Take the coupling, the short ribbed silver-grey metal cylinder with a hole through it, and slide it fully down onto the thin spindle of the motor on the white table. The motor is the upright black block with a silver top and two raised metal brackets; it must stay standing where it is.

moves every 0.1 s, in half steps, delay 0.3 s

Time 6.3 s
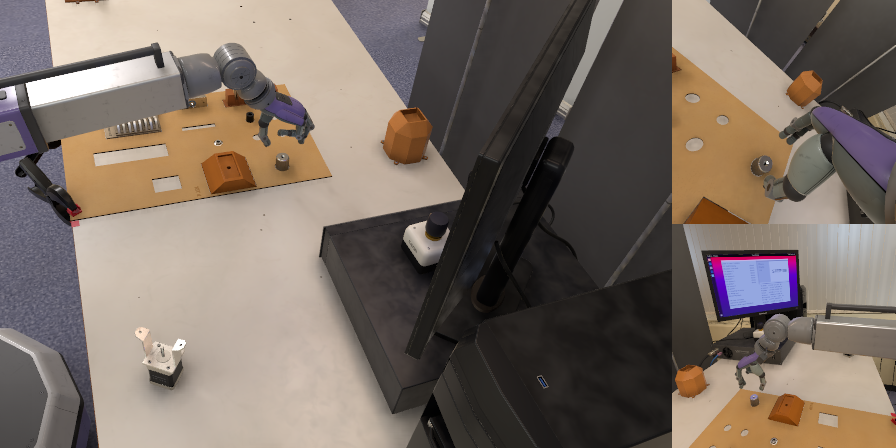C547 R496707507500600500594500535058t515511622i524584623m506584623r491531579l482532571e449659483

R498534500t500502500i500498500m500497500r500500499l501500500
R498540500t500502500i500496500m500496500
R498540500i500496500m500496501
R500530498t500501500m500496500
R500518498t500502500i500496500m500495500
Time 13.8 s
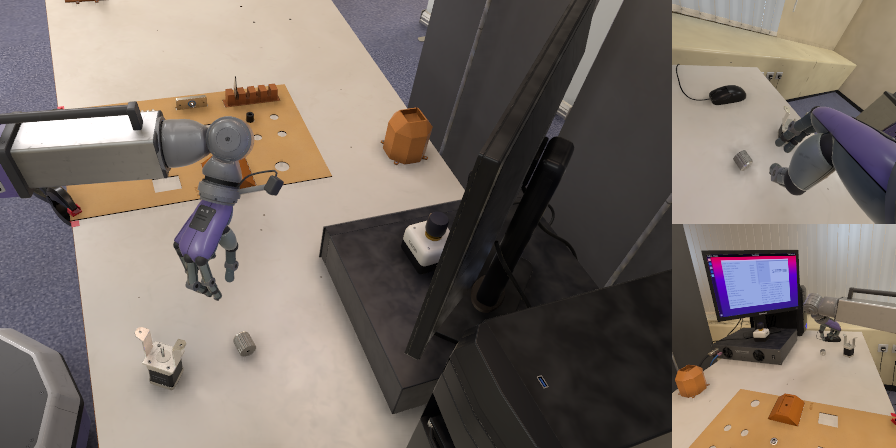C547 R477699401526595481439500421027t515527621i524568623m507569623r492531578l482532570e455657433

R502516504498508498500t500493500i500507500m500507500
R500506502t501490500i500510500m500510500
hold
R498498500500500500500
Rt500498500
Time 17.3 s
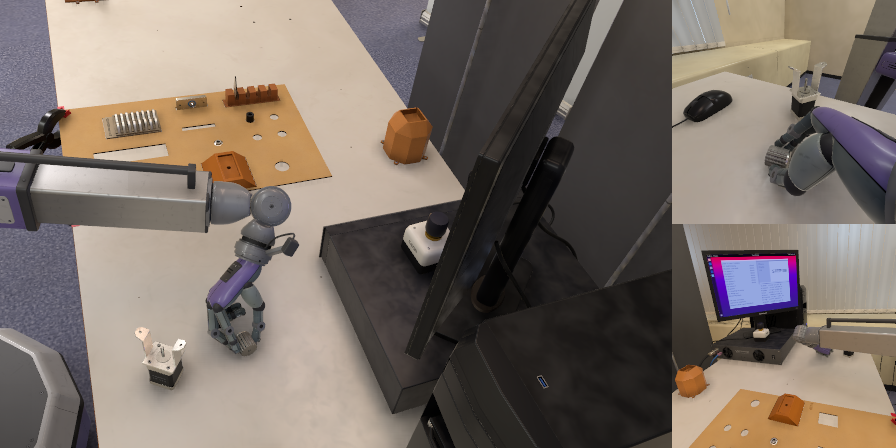C547 R486722391530581449414500448024t515526622i524564623m506565623r492530575l483531567e468683431

Rr500499496l501499496
Rt503522493r500499496l500499496
R498496500502498500500
R498488500506494503500r500499496
R498478498509486507500r500499496l500501499
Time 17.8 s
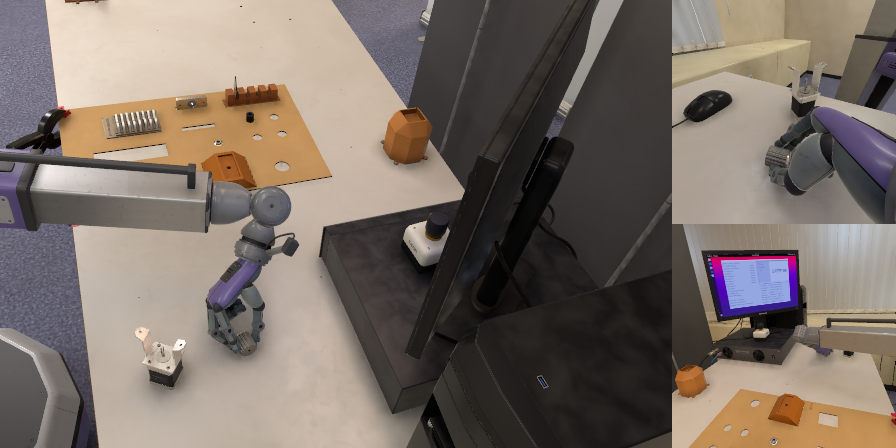C547 R486722391530581449414500448023t514526622i524564623m507565623r492529570l484530560e468683431

R498468498513478509500
R498464498515474512500
R498464498515474514500r500501498l500501499
R500466496515474514500
R500468496515472516500
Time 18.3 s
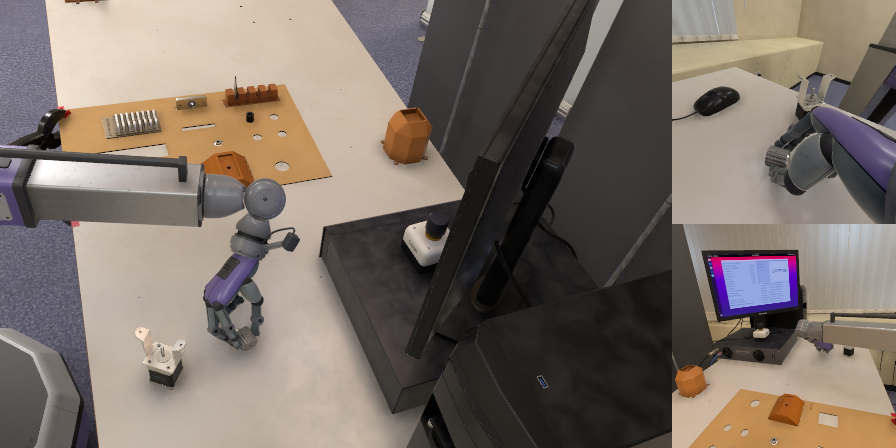C547 R486717391531587462423500436023t514526622i524564623m507565623r492528566l483530558e465675429

R500470498515472516500r500501497
R502472498515472516500
R502472498512472517500
R502472498510474519500
R502472498510474519500
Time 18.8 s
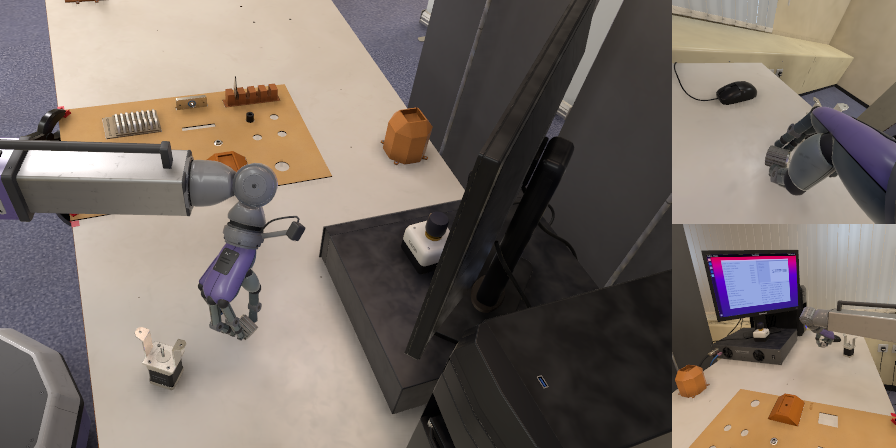C547 R487708391524596485444500417023t514526622i524564623m507565623r492529564l483531556e462664424

R504474500508472517500
R504476500508472519500
R504476500508474521500
R504476500506474519500
R506476503504472519500t504522492
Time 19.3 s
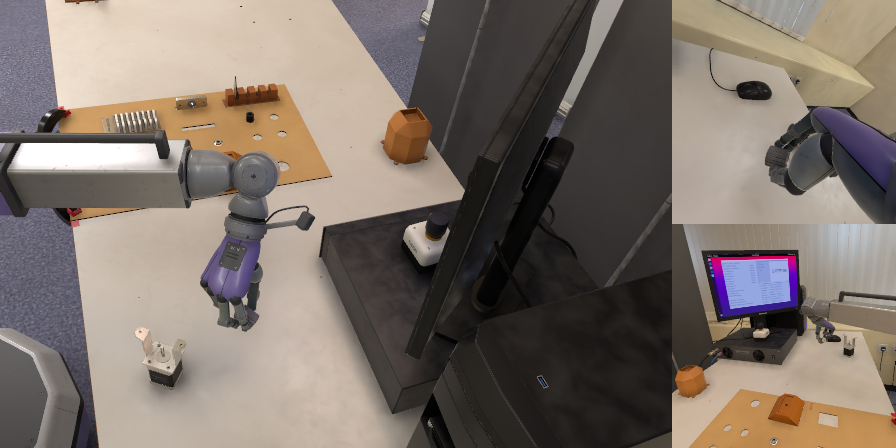C547 R487703391509599496465500406023t514526622i524564623m507565623r492529564l483531556e464656420

R506478503504472520500
R508478505502474522500
R510478505502474520500
R513484507502474520500
R513492509500472520500
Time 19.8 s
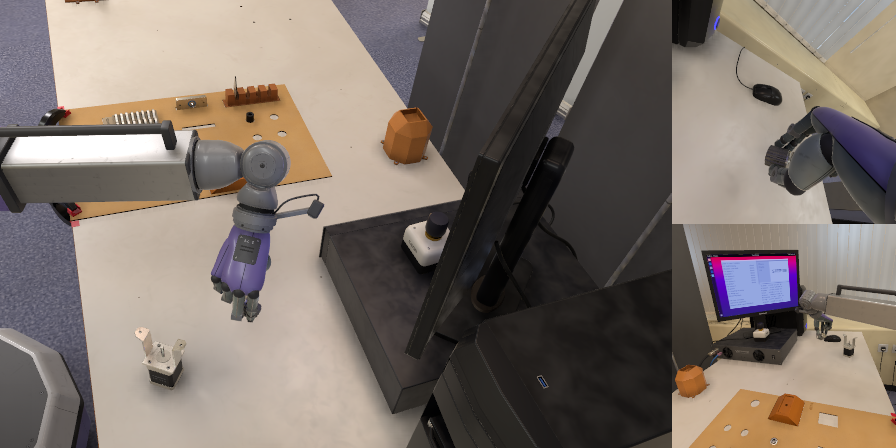C547 R489697392490599501490500401023t515527622i524564623m507565623r492529564l483531556e468650419

R515502510498472522500
R513512509496474522500
R511518509496474520500
R507520507496472520500
R505520507494472520500
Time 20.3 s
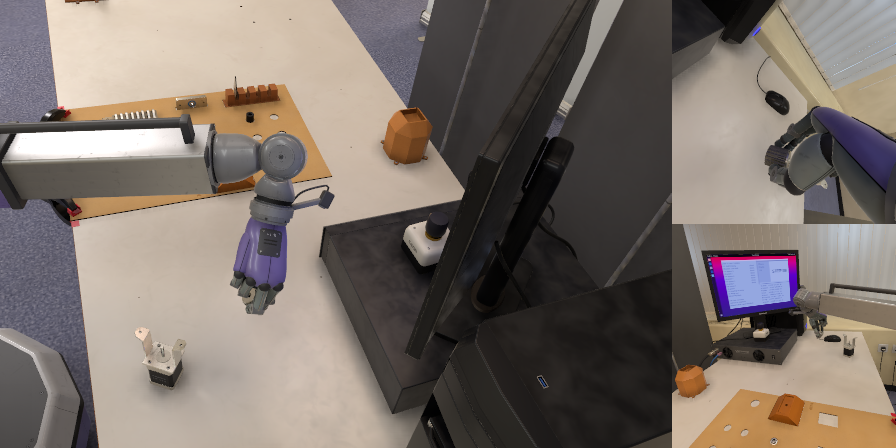C547 R492696394470595495515500401023t515527622i524564623m507565623r492529564l483531556e474651422

R503522506492472519500
R503522506492474519500
R503522506492474517500
R503524506490472517500
R502524504488472517500
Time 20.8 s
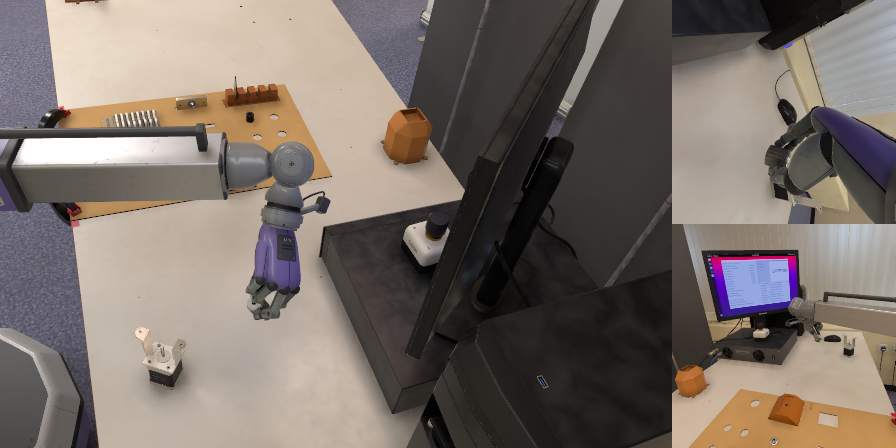C547 R493702395455587480540500409023t516527622i524564623m507565623r492529564l483531556e477659427

R502524504488474517500
R501526506488474517500
R501526506486472517500
R499530506484472517500
R497532506484472515500
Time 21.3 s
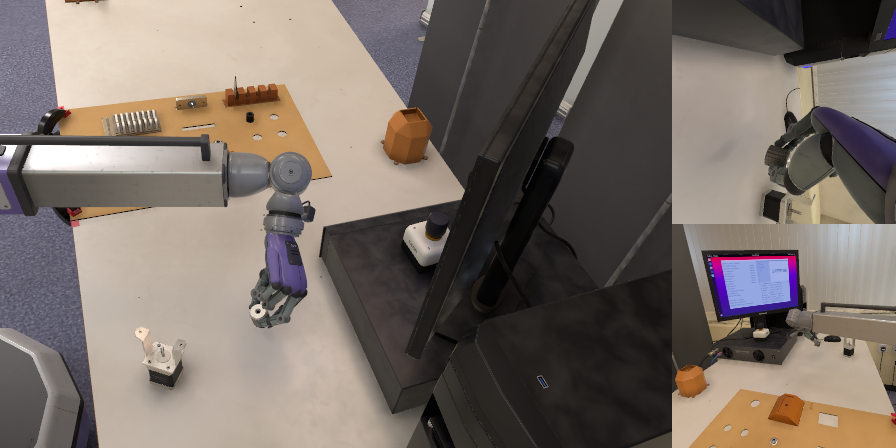C547 R494709395449576459562500422023t516527622i524564623m507565623r492529564l483531556e475669433

R497532506485474513500
R500528504487478511500
R500524502489482507500
R498518502494490503500
R496512502
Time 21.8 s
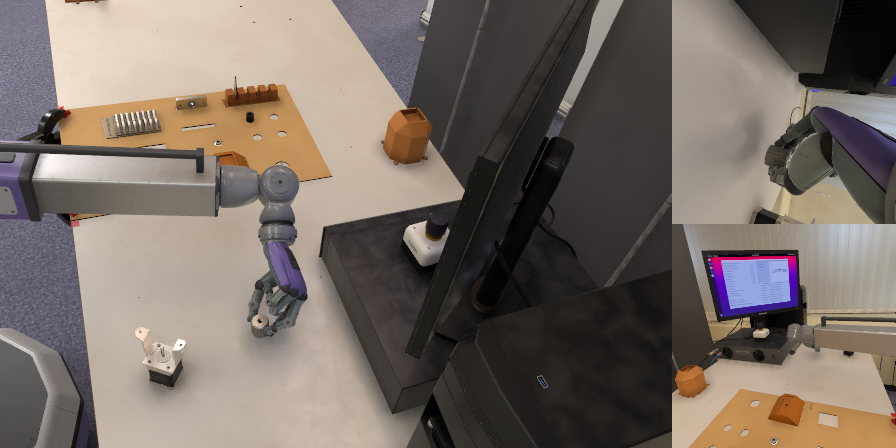C547 R495718396452560436580500440023t516527622i524564623m507565623r492529564l483531556e470682439

R498508500t502521493i498487497m499491497
R498508500
R500508500
R500508500
hold
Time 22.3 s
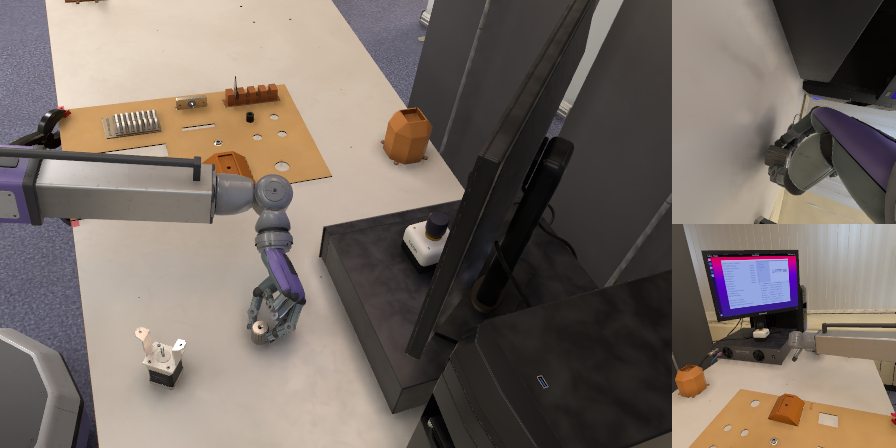C547 R495721396454559434582500443023t515527622i524564623m506565623r492529564l483531556e469687440

hold
hold
Rt501511497i499494499m500495498r500500499
Rt499500500i500499500m500501500r500500501
Rt500499500i500501500r499500500
Rm500501500r500500499
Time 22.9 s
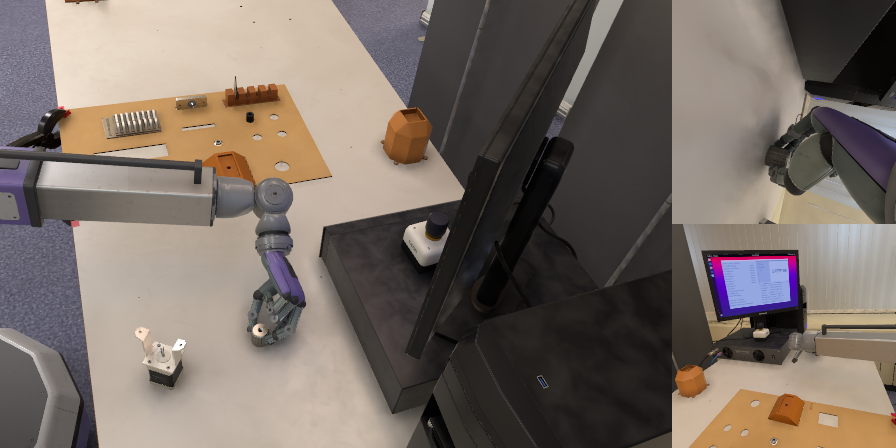C547 R495723396454559434582500443023t515526622i524564623m506565623r492529564l483531556e469688440

Rt501500500i500501500m500501500r500500499
Ri500502500m500501500
Rt500496499i500508500m500505500r500500501
Rt500493499i500511499m500508500r500500505l500500502
Rt500491500i500512500m500511500r499501510l500500505
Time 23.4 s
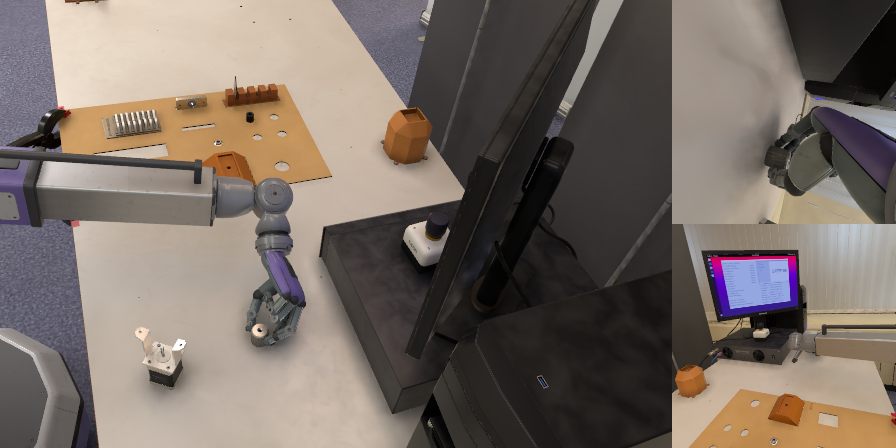C547 R495722396454559434582500443028t515524622i524566623m506567623r493529564l483531556e469688440

Rt500494500l499500508
Rt500498500r499502508l500500510
Rr499502505l500501509
R498496502m500501500l500501506
R498488502
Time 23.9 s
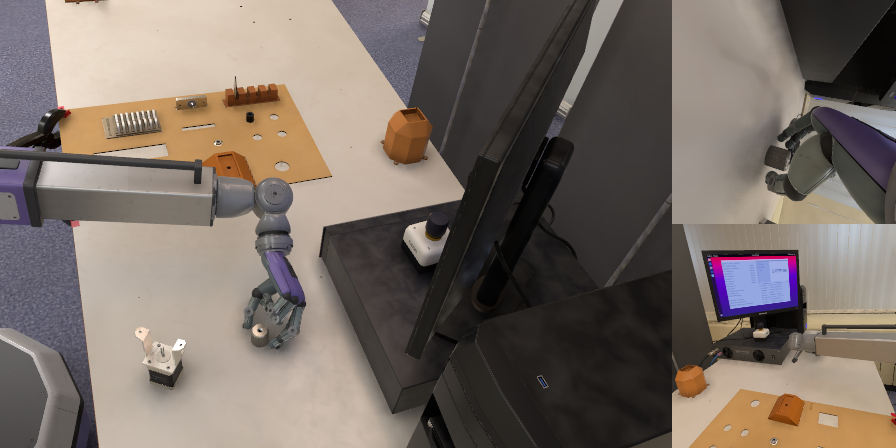C547 R495722396454559434582500443048t515516622i524579623m506579623r492530574l482531564e469688440

R500478502t500499500m500501499
R502468504
R501458506t500497500i500502499m500502500
R501452506
R502452504t500497500i500503499m500503500l500501501
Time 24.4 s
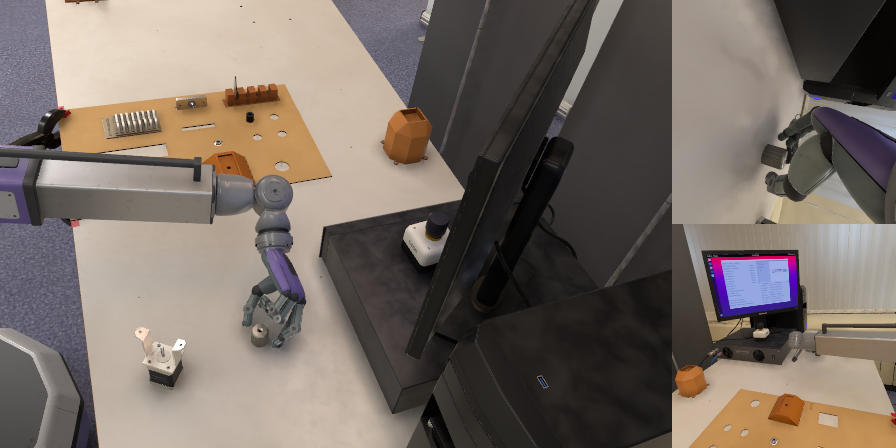C547 R495719396454559434582500443049t515516622i524580624m506580623r491532578l482532569e469684440

R502456504i500502500m500502500
R502464504
R502474504l500500501
R500484502
hold
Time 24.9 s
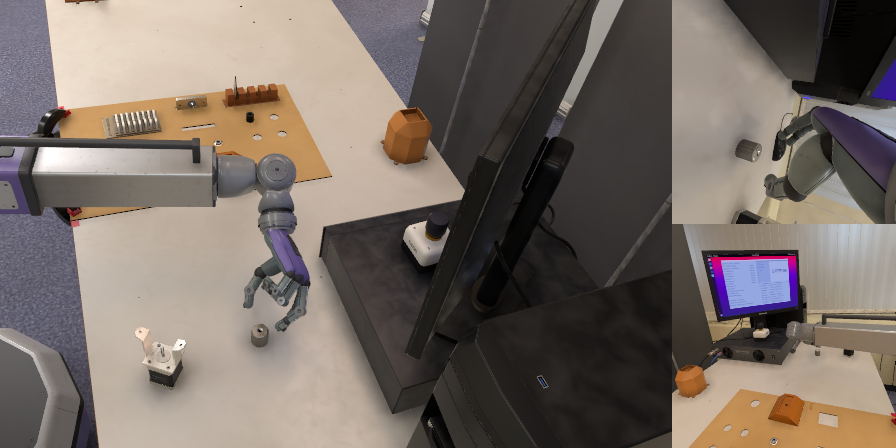C547 R496707397454559434582500443055t515512622i524583623m506583623r491532578l482532570e470674441

hold
hold
R498490496502500498500
R499480490504500496500
R497478472509500493500
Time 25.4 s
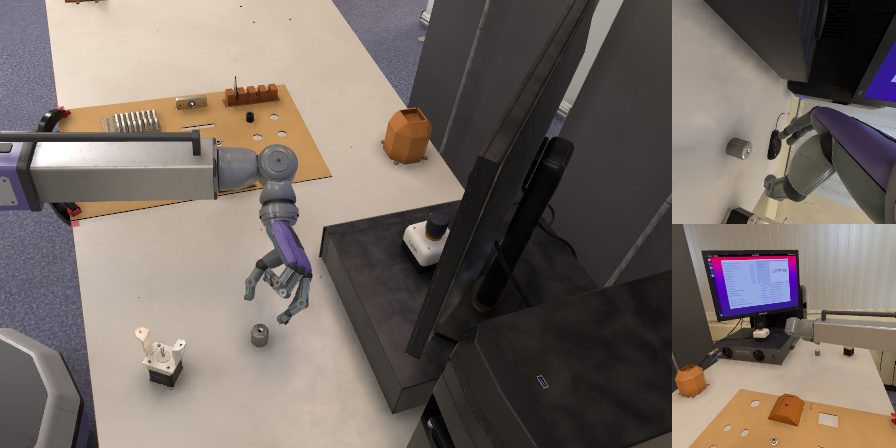C547 R496705397454559434582500443056t515512622i524583623m506583623r491532578l482532570e470673441

R497482451515500491500m500501500
R497490433520500486500
R496496423524500482500
R494502419526500480500
R494508421528498481500t500499500i500501500
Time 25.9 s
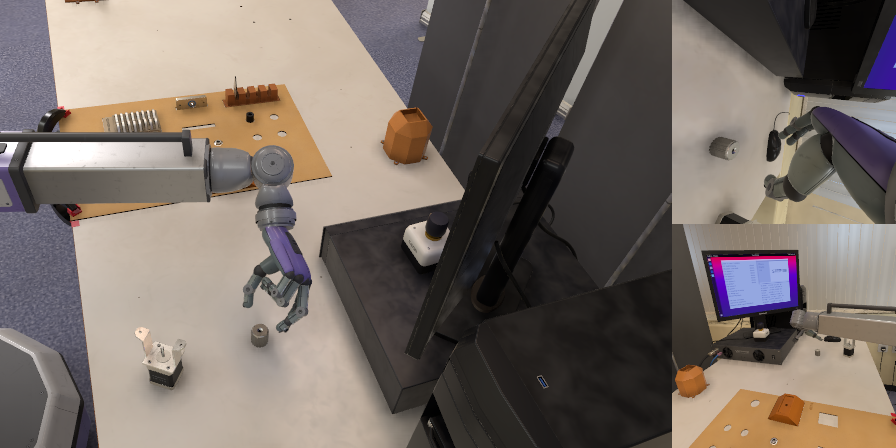C547 R496702386460571442582500443056t515512622i524583623m506583623r491532578l482532570e468666430

R496514423528498481500
R495520425526500480500
R496526435522500484500
R495528449515500487500
R495524467511500491500
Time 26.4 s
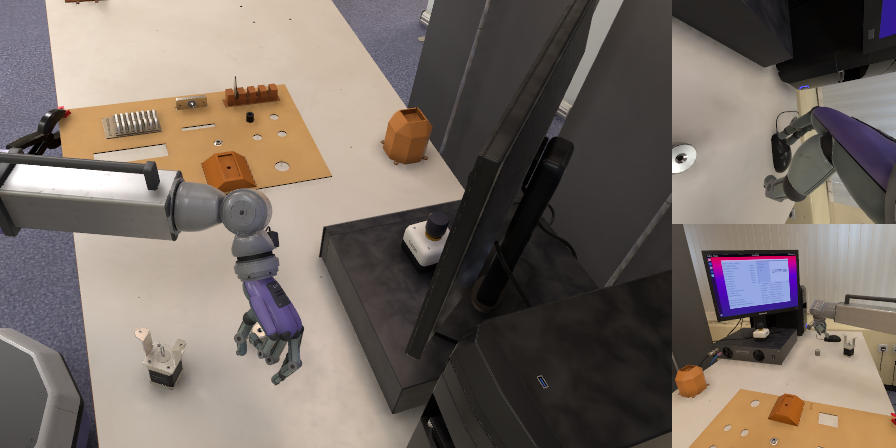C547 R495707365474589463582501443057t515512622i524584623m506584623r491532578l482532570e460662403

R496518481507500495500
R499510494
hold
hold
hold
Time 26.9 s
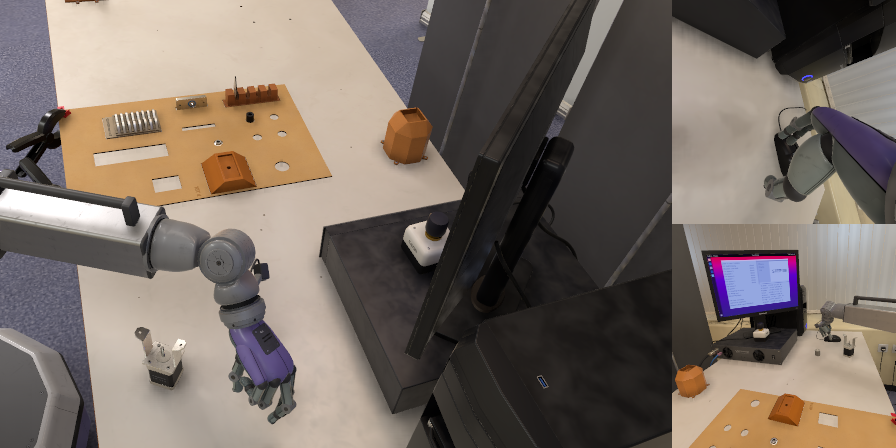C547 R495712359478593469582500443057t515511622i524584623m506584623r491532578l482532570e456666392

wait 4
R498488504
R497476508
R498464516502500498500
R497456528
R497452550502500498500
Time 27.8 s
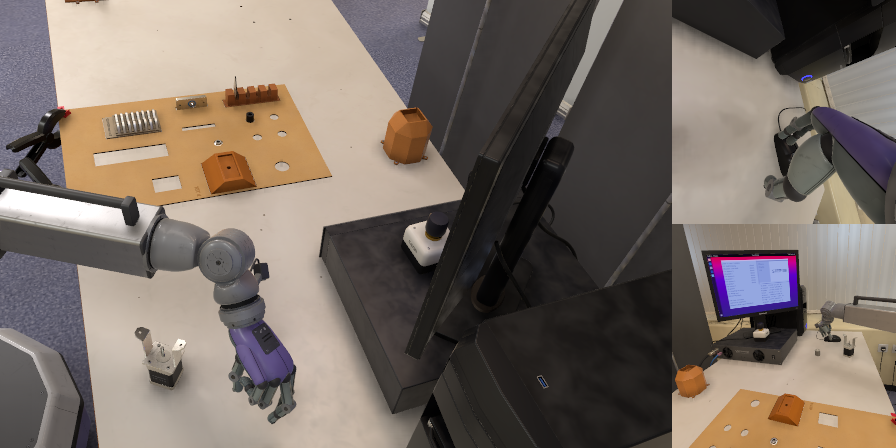C547 R495710360479593469582500443057t515511622i524584623m506584623r491532578l482532570e456664393

R495456570502500498500
R495464586502498498500
R495480594504498498500
R495500592504498498500
R496518582504500498500
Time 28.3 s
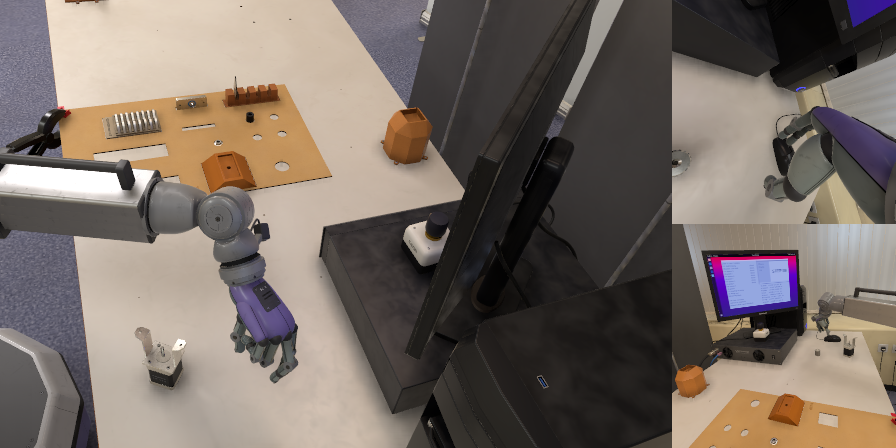C547 R495699375481594471583500444057t515511622i524584623m506584623r491532578l482532570e455654405

R496532560504500498500
R496540540
R498536522502500498500
R499524510
R498512504
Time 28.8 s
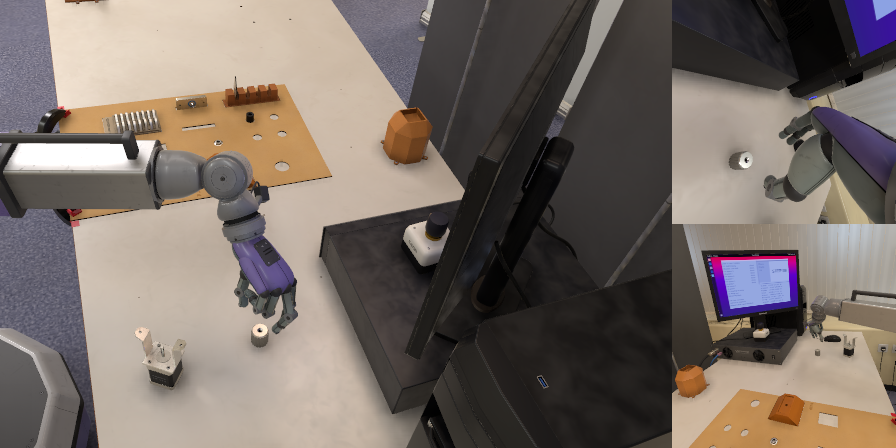C547 R494706394482595474583500444057t515511622i524584623m506584623r491532578l482532570e453659420

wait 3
R500498500
hold
hold
R500498500
hold
hold
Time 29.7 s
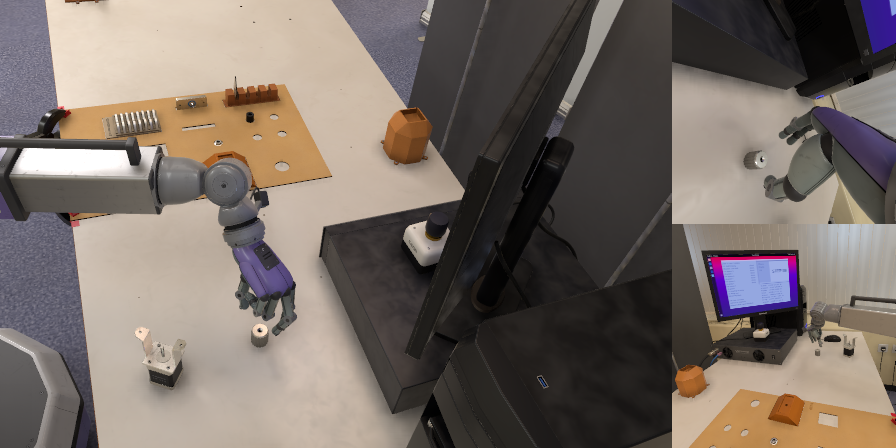C547 R494708395483595474583500444057t515511622i524584623m506584623r491532578l482532570e452662420

R498498500
R498500500t500501500i500499500m500499500
R498506500
R498514500i500497500
R498526500t500504500i500496500m500496500
R498534500m500498500
R498538500t501500500m500499500
R498538500t500502500i500496500m500497500
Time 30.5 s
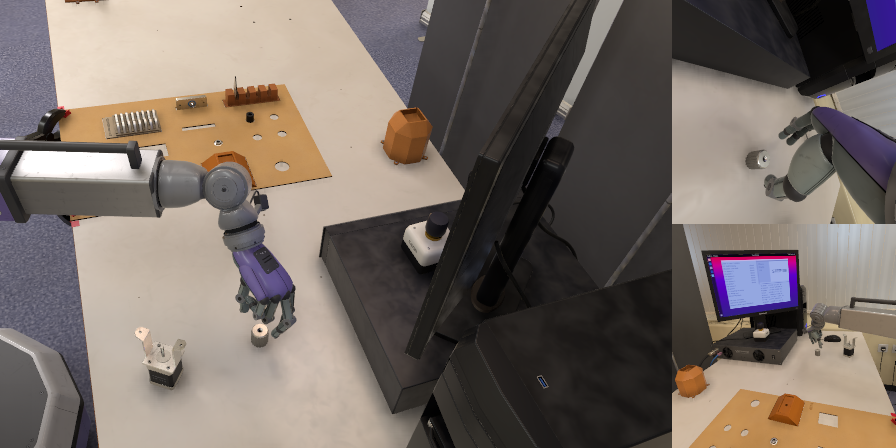C547 R494713395483595474583500444052t515514622i524581623m506581623r491532578l482532570e452665420

R498530500t500502500i500494500m500495500
R498520500t500503500
R498510500t500503500i500495500m500495500
Rt500503500i500495500m500495500
Rm500495500
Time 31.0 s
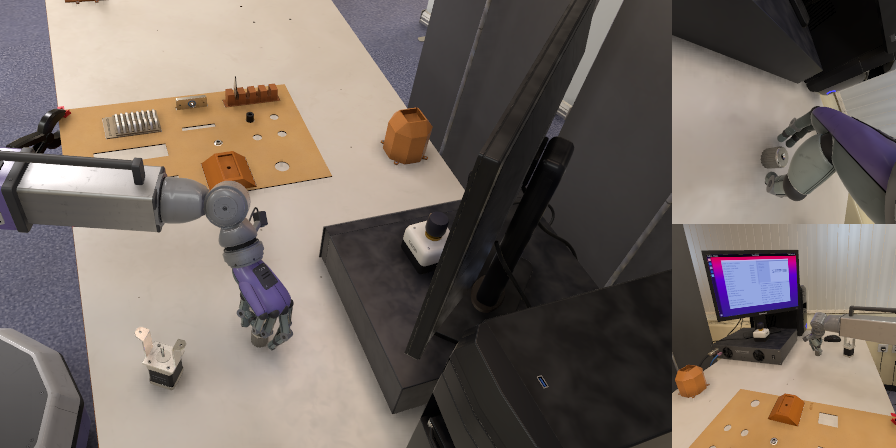C547 R494721395483595474583500444043t515517622i524574623m506576623r491532578l482532570e452672420

Rt500503500i500496500m500495500
Rt500504500i500495500m500495500
Rt500505500m500495500
Rt500505500i500495500m500495500
Rt500505500i500495500m500495500
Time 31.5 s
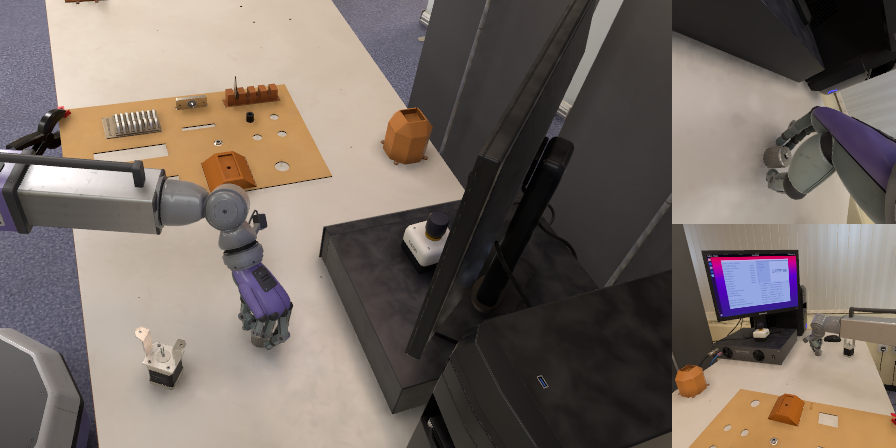C547 R494722394483595474583500444033t515520622i524568623m506569623r491532578l482532570e452673420

Rt500505500i500495499m500495500
Rt499500500i499500500m500495500
Rt500508498i499496499m500497499l501500500
Rt501516495i498493498m500495497r501499496l501500497
Rt502519494i499491498m500494496l502499496
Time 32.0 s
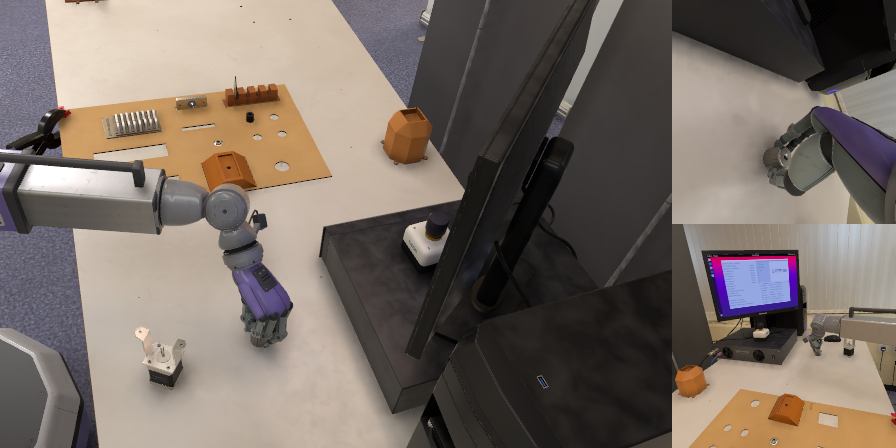C547 R494722395483595474583500444025t515524622i524564623m506563623r491532578l482532570e452673420

Rt502515496i499493499m500494497r500499496
R500492502500496500500i499492498r500499496l501499496
R500482502500490500500i499491498r500499496l501499496
R498468500500482500500m499493498r500499496
R494454499500474500500r500499496l501500496
